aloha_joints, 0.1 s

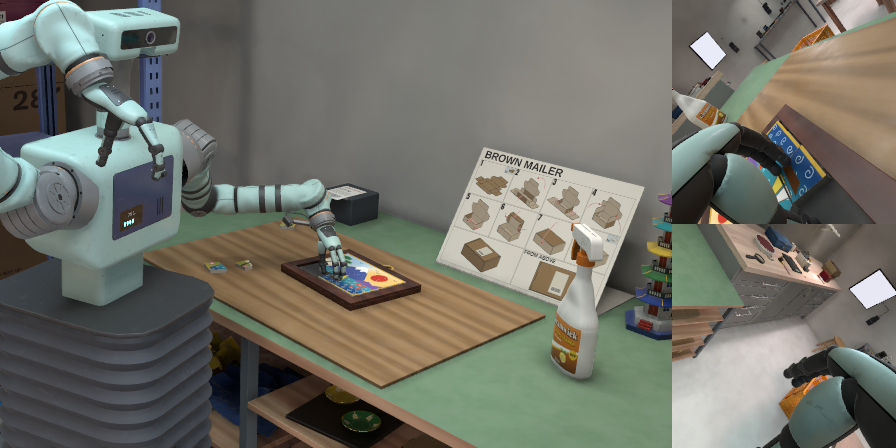R joints 28 134 3 96 155 -90 42, 362 -392 536, 0 0 -100, 100 0 0, 81, tips 13 -10 103, 18 89 104, 3 90 105. L joints -28 42 38 99 119 -87 -40, 242 526 41, 13 -9 -99, -83 54 -15, 51, tips 13 -7 105, 18 -71 105, 3 -71 105. Torso joints 315. Base. Camera 1137 -1366 874, -40 86 -32, 90 44 5
[-0.483, 0.736, 0.662, 1.723, 2.071, -1.521, -0.695, 0.63, 0.013, -0.007, 0.105, 0.018, -0.071, 0.105, 0.003, -0.071, 0.105, 0.486, 2.332, 0.060, 1.679, 2.697, -1.565, 0.730, 1.00, 0.013, -0.010, 0.103, 0.018, 0.089, 0.104, 0.003, 0.090, 0.105, 0.315, 0.000, 0.000, 0.000]

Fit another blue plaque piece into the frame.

[-0.477, 0.743, 0.661, 1.710, 2.074, -1.523, -0.699, 0.63, 0.013, -0.007, 0.105, 0.018, -0.071, 0.105, 0.003, -0.071, 0.105, 0.486, 2.332, 0.060, 1.679, 2.697, -1.565, 0.730, 1.00, 0.013, -0.010, 0.103, 0.018, 0.089, 0.104, 0.003, 0.090, 0.105, 0.315, 0.000, 0.000, 0.000]
